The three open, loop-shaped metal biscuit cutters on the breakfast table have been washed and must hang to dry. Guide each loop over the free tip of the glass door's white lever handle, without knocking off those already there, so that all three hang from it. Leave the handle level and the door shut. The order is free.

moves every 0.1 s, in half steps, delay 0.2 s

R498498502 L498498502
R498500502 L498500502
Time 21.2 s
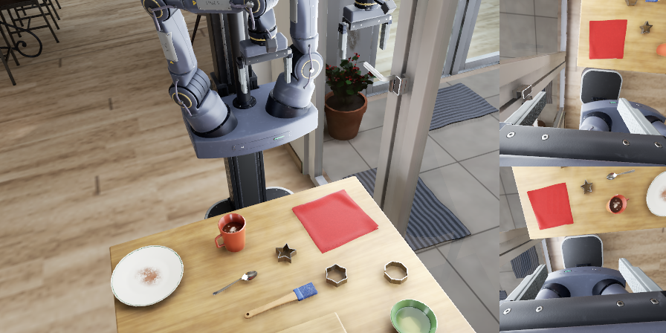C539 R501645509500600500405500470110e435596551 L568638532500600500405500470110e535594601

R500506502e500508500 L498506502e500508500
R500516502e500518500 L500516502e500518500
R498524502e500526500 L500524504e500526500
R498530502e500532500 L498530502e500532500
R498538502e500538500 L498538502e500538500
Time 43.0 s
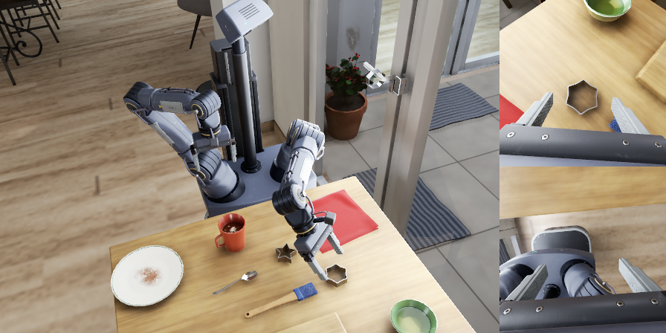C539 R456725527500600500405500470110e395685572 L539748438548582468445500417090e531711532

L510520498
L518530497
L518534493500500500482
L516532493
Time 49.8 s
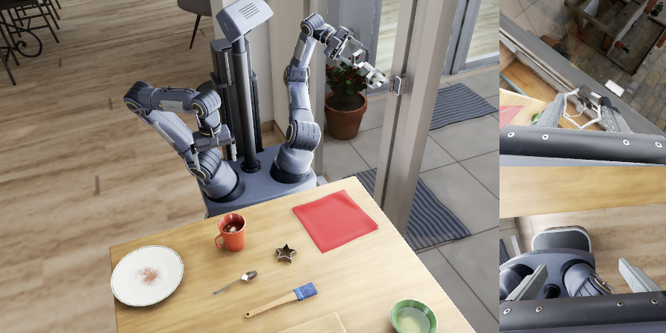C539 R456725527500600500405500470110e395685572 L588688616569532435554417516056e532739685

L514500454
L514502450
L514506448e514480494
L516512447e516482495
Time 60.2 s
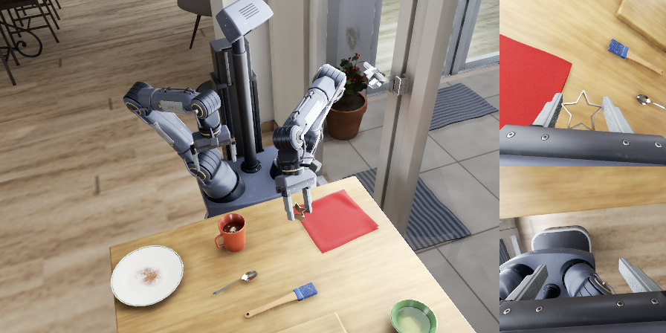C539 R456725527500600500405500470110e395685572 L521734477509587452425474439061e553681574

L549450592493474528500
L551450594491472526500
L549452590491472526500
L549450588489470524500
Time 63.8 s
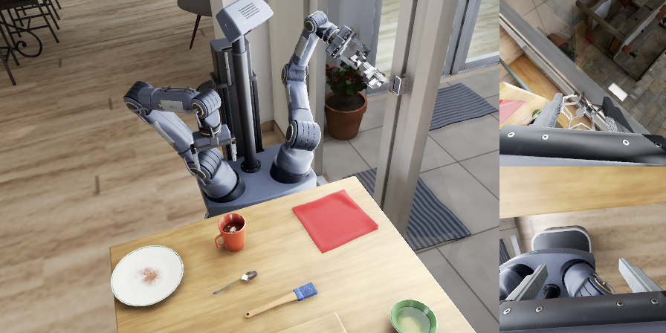C539 R456725527500600500405500470110e395685572 L589690617565537434562424518061e530737684

hold
L498500496
hold
hold
hold
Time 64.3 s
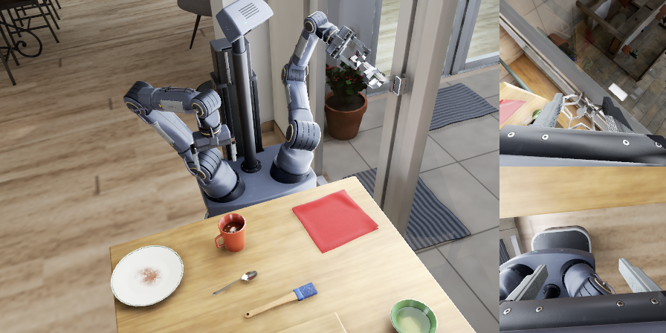C539 R456725527500600500405500470110e395685572 L588690617565537434562424518061e530738684

L505500484
L509500470
L511500462
L511500466
L511500470
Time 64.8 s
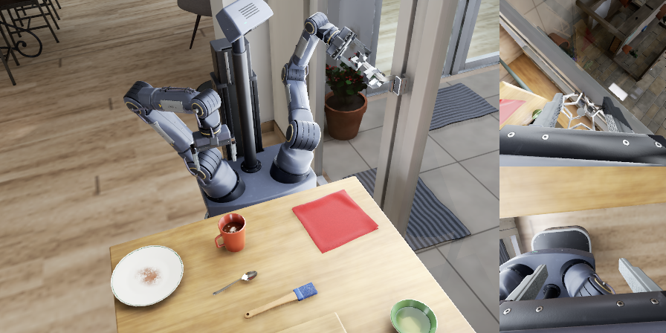C539 R456725527500600500405500470110e395685572 L589690614565537434562424518061e530736684

L509500470e512488496
L509502464e512488496
L511506460e510488496
L513510466e506492498
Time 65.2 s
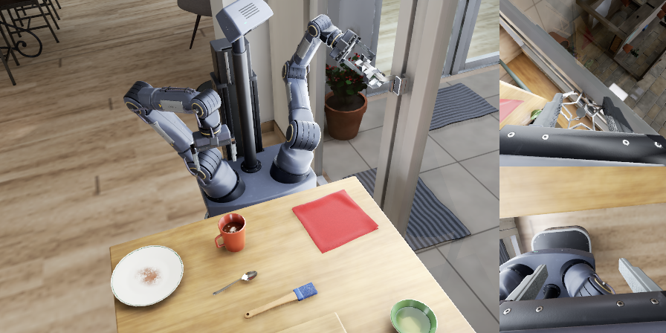C539 R456725527500600500405500470110e395685572 L591690608565537434562424518061e531733683

L511512472500500500529e508494498
L507508484
hold
hold
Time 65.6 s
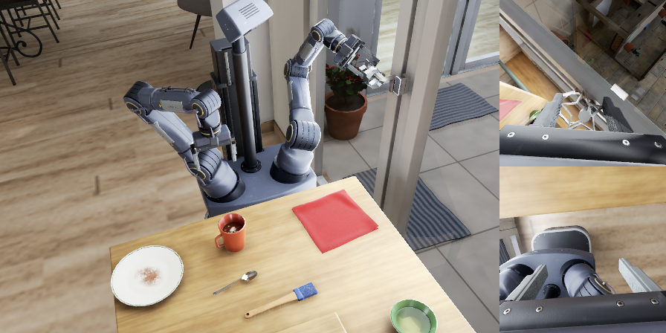C539 R456725527500600500405500470110e395685572 L594692601565537434562424518061e533731682

hold
hold
hold
hold
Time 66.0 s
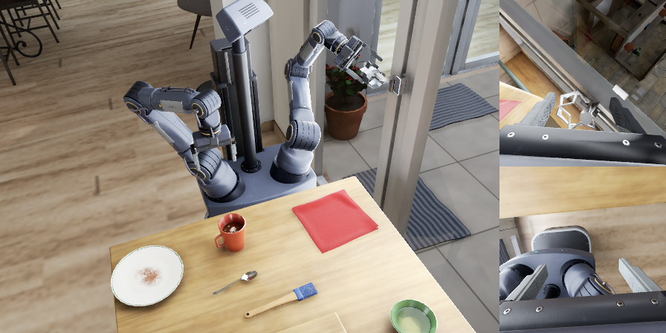C539 R456725527500600500405500470110e395685572 L594692600565537434562424518090e534731682

hold
hold
L490492498
L478480495
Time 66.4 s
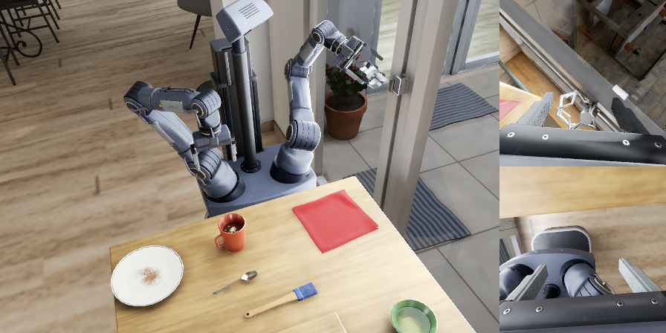C539 R456725527500600500405500470110e395685572 L594692600565537434562424518090e534731682

L460466495
L446456494
L432444496
L430442498e477466483
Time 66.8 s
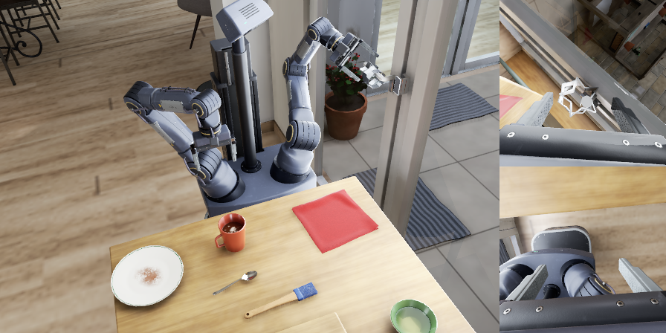C539 R456725527500600500405500470110e395685572 L588687600565537434562424518090e532729682

L430444502e479468483
L436450504e478472485
L450462504e480478487
L468474501
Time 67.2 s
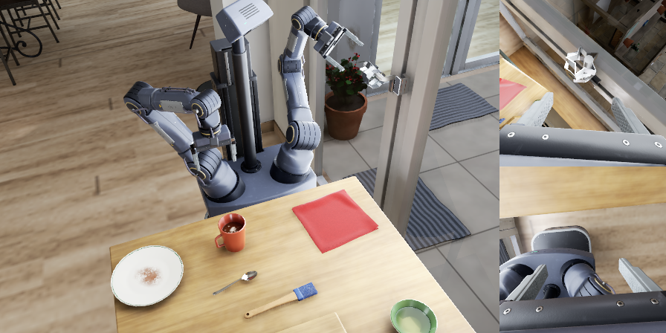C539 R456725527500600500405500470110e395685572 L574676600565537434562423518090e526721678

L486488500
L496494500
L500500500
hold
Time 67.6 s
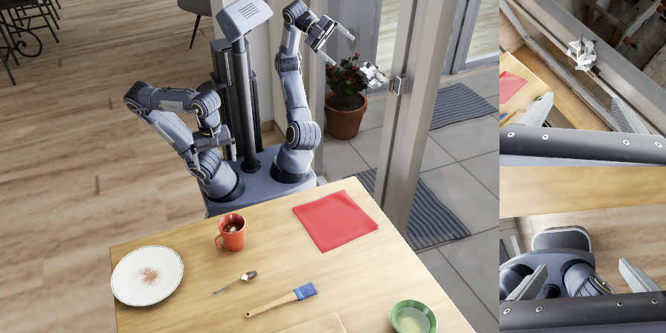C539 R456725527500600500405500470110e395685572 L568671600565537434562424518090e523718676

hold
hold
L502500500
hold
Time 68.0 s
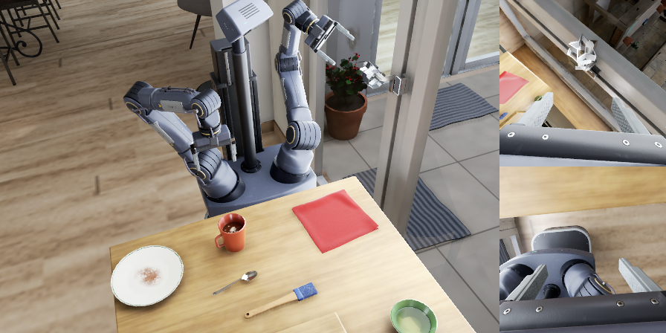C539 R456725527500600500405500470110e395685572 L568671600565537434562424518090e523718676

hold
hold
hold
hold
